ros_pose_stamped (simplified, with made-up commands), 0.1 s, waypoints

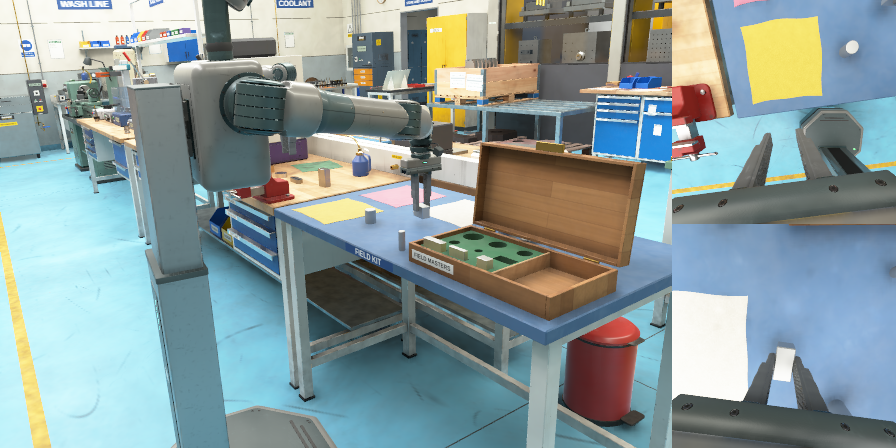R 701 128 62, 0 0 -100, -100 1 0, 30. L 361 440 247, 0 0 -100, 15 -99 0, 41. Base. Camera -264 -1387 566, 38 88 -30, 91 -41 -5
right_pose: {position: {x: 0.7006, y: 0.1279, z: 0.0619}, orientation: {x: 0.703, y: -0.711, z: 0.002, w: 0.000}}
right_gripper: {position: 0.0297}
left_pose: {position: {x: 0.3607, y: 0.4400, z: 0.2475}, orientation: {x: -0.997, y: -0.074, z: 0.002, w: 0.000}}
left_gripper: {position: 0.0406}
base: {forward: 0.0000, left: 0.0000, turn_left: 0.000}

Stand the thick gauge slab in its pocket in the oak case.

right_pose: {position: {x: 0.6883, y: 0.1005, z: 0.1319}, orientation: {x: 0.703, y: -0.711, z: 0.002, w: 0.002}}
right_gripper: {position: 0.0194}
left_pose: {position: {x: 0.3603, y: 0.4396, z: 0.2478}, orientation: {x: -0.997, y: -0.078, z: 0.002, w: -0.001}}
